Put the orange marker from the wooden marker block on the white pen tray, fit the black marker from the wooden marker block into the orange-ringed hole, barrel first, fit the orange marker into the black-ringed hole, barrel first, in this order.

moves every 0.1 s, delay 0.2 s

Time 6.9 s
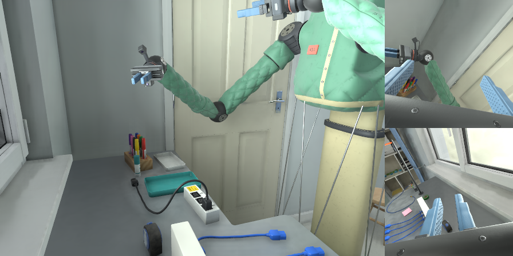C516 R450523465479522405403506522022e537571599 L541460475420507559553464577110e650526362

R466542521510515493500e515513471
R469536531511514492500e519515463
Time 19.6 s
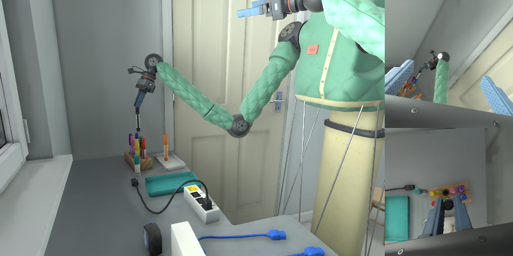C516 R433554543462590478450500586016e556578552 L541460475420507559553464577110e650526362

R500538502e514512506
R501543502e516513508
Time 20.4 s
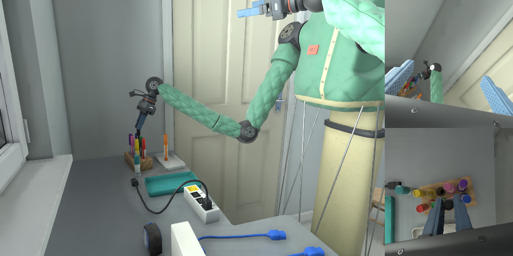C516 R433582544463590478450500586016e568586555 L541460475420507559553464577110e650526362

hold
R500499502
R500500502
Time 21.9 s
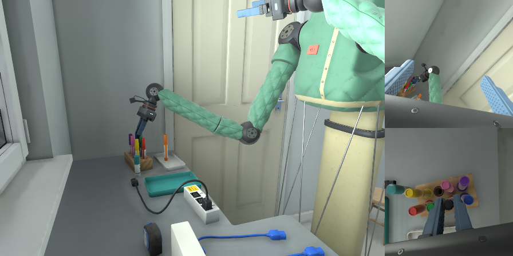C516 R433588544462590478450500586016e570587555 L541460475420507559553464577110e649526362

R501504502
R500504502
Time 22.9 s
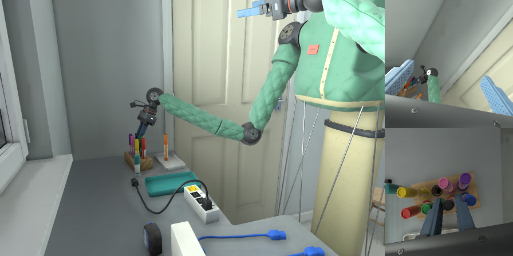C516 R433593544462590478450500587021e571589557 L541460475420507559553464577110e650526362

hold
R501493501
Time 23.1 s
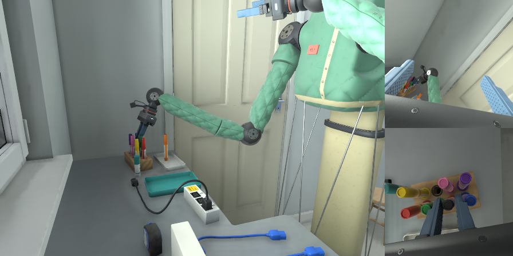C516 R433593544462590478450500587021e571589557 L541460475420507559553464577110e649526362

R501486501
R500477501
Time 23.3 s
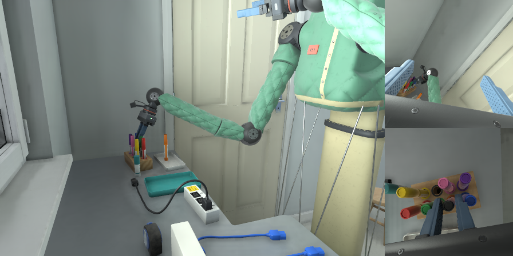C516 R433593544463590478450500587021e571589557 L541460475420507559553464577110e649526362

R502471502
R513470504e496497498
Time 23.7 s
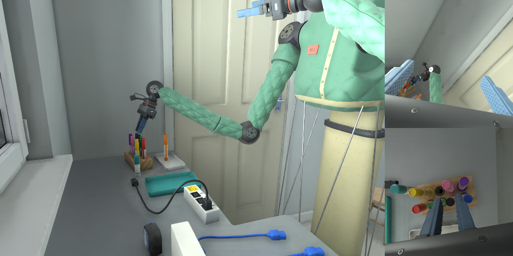C516 R434583544462590478450500587021e569587555 L541460475420507559553464577110e650526362

R548495512501500499500e529515500
R551504513501500498500e535517501
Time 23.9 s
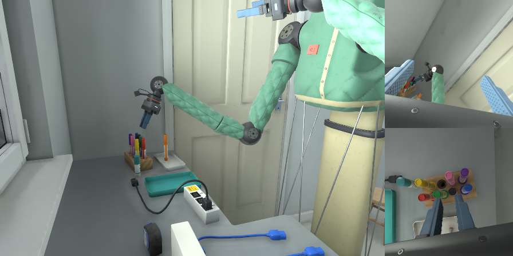C516 R443578546463590479450500587024e574589555 L541460475420507559553464577110e650526362

R546507512e532516511
R534510508e525513514
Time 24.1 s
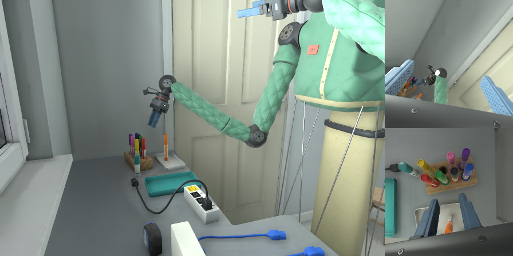C516 R454579549463591480450499587032e582593555 L541460475420507559553465577110e649526362

R521511506500500499500e517508509
R510507504
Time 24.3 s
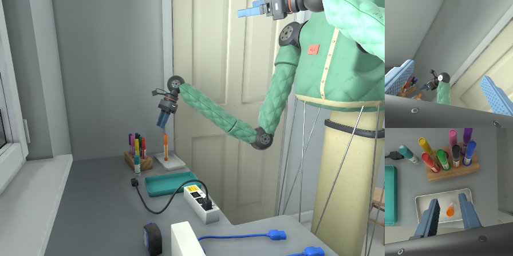C516 R462580550464591480450499587032e588596559 L541460475420507559553464577110e649526362

hold
R501500501
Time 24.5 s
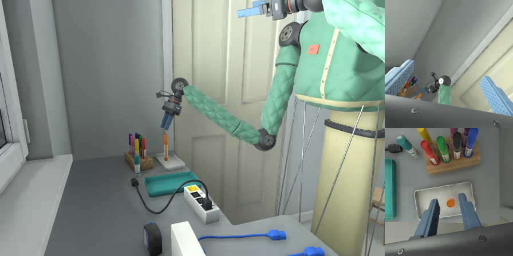C516 R464582551464591480450500587032e591597560 L541460476420507559553464577110e649526362

hold
hold
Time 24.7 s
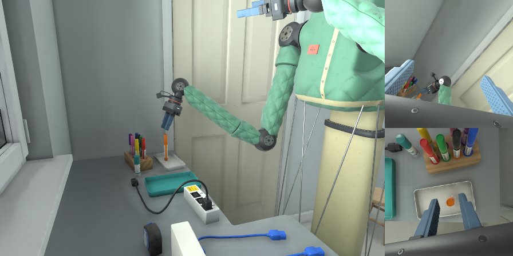C516 R464583551465591480450500587032e591597560 L541460475420507559553464577110e649526362

hold
R501505501
R501512501e502504511
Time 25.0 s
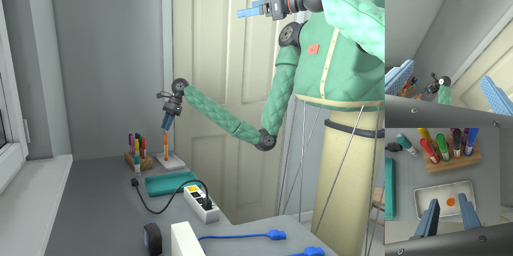C516 R464583551465591480450500587032e591598560 L541460475420507559553464577110e649526362

R501519501e505506515
R500521502e506505509
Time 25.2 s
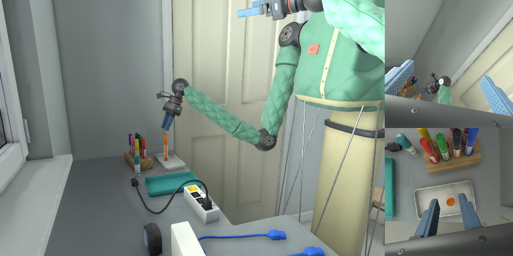C516 R464584551465591480450500587032e592598562 L541460475420507559553464577110e649526362

R500518502
R501513501
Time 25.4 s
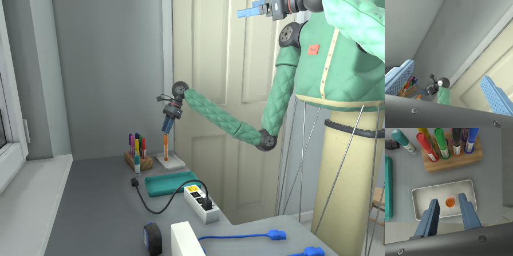C516 R464589551465591480450500587032e594600564 L541460476420507559553464577110e649526362

R501507501
R501501501
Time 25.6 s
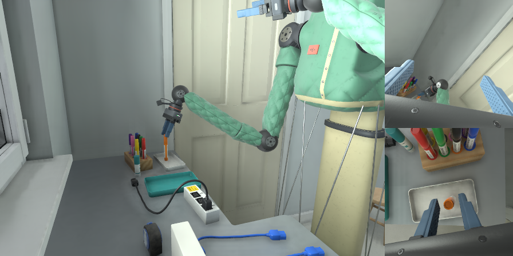C516 R464593551465591480450500587032e596600564 L541460476420507559553464577110e649526362

hold
R500498501500500500477
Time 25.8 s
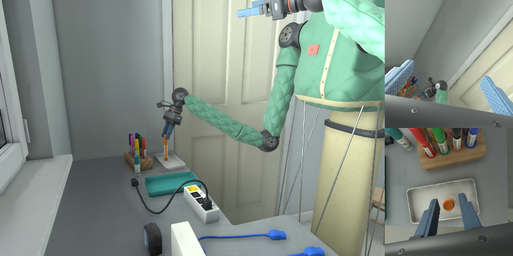C516 R464594551465591480450500587032e596600564 L541460475420507559553464577110e649526362

hold
hold
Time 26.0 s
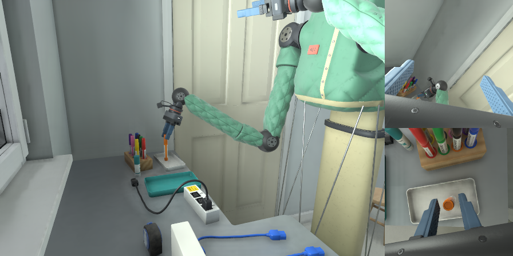C516 R464594551465591480450500587032e596600564 L541460475420507559553464577110e649526362

hold
R501499501
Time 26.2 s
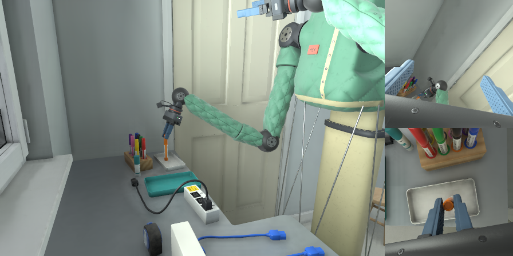C516 R464594551465591480450500587016e596600564 L541460476420507559553464577110e649526362

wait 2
R501493502
R500486502
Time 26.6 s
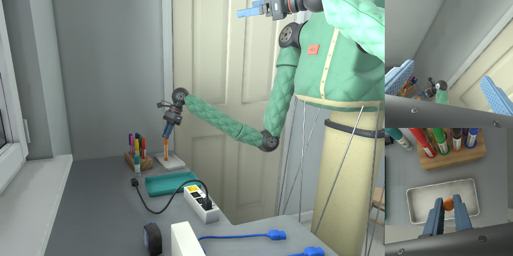C516 R464594551465591480450500587016e596600564 L541460475420507559553464577110e649526362

R500476501
R500468500e481493497
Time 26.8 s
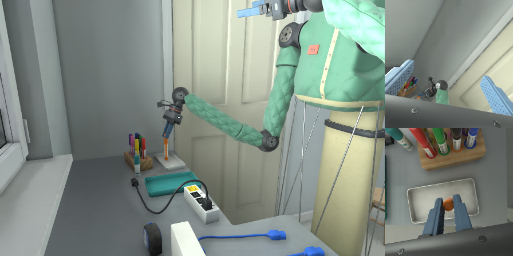C516 R464591551465591480450500587016e595600564 L541460475420507559553464577110e649526362

R497459499e474490496
R492452498e466486493
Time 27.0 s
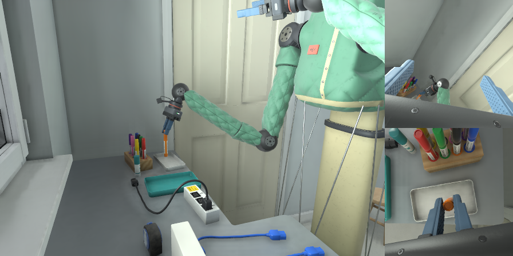C516 R464585551465591480450500587016e592599563 L541460475420507559553464577110e649526362

R485454494e462483490
R479457490e458480489
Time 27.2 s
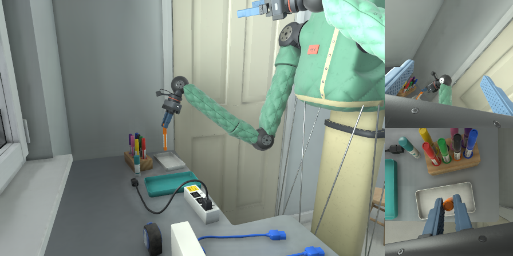C516 R463578550464591480450500587016e589598562 L541460475420507559553464577110e649526362

R474461487e458477489
R470464485e459474485
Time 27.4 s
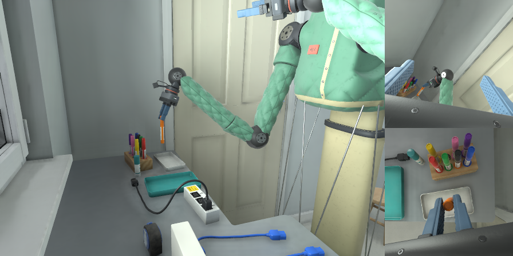C516 R458566548465591480450500587016e577592559 L541460475420507559553464577110e649526362

R466471483e465469471
R463477481e467468470
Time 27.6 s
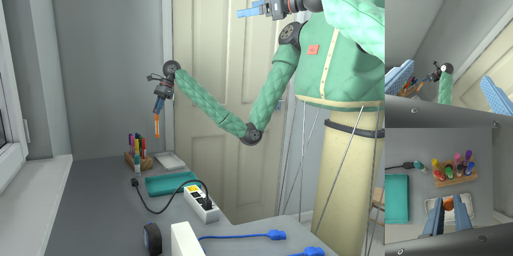C516 R453560545465592480450500587016e572590558 L541460475420507559553464577110e649526362

R462487480e471473482
R464498483e475480493
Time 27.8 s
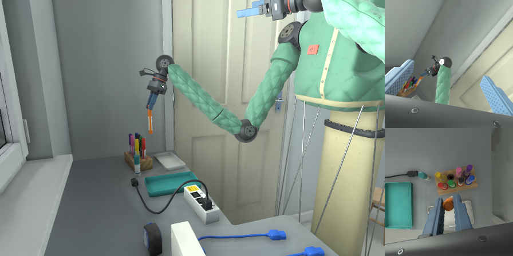C516 R443554540465592480450500586016e562580549 L541460475420507559553464577110e650526362

R471501487e481485496
R482501493e488490498
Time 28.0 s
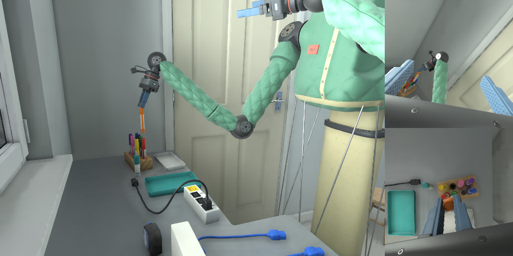C516 R435553535465592480450500587016e556576548 L541460475420507559553464577110e649526362

R492499497
R499499500
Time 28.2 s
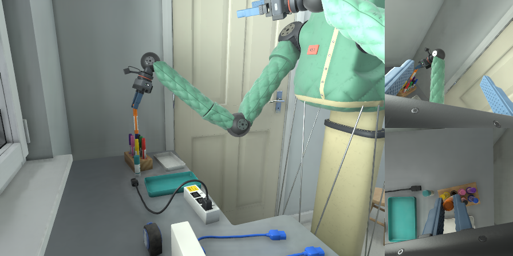C516 R430553533465592480450500587016e554574547 L541460475420507559553464577110e649526362

hold
hold
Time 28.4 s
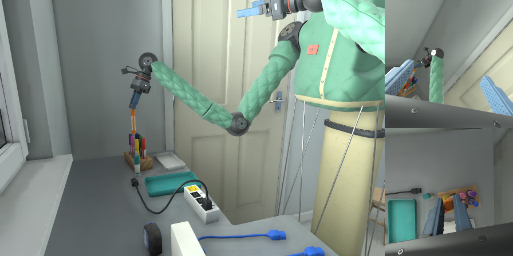C516 R430553533465591480450500587016e554573547 L541460476420507559553464577110e650526362

R500508501
R500517502
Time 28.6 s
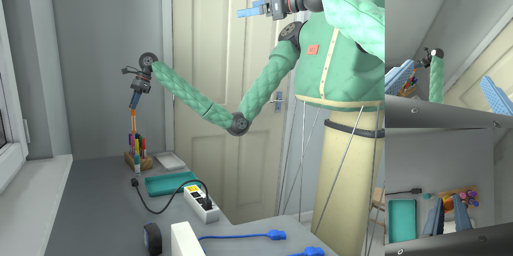C516 R430553533465591480450500587016e554573547 L541460475420507559553464577110e650526362

R501530502
R501538501e513512506
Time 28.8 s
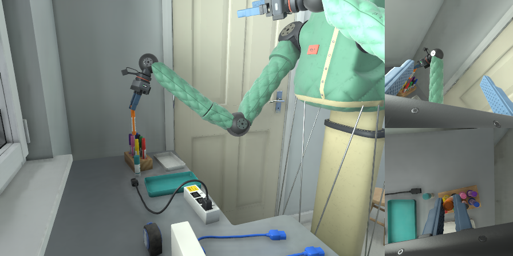C516 R430557533465591480450500587016e555575547 L541460475420507559553464577110e649526362

R501544501e514513508
R500542502e513511506
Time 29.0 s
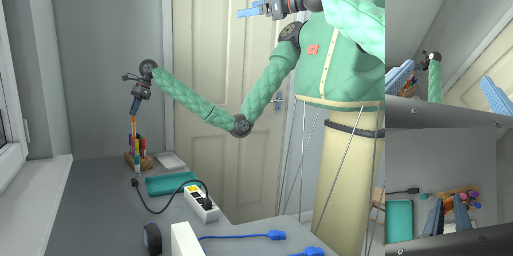C516 R430566533465591480450500587016e559578548 L541460475420507559553464577110e649526362

R501534502e509508504
R501521501e504504503
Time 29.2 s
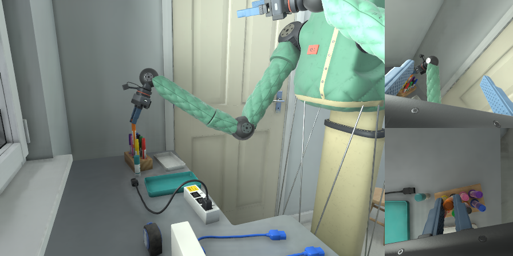C516 R430575533465591480450500587016e562581550 L541460475420507559553464577110e649526362

R501510501
hold
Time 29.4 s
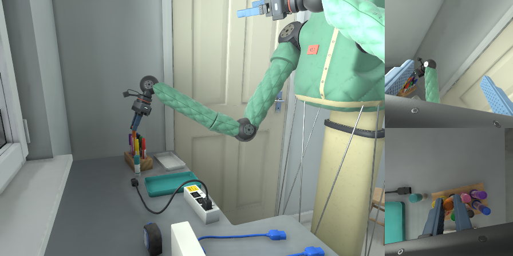C516 R430581533465591480450500587016e564582551 L541460475420507559553464577110e649526362

hold
hold
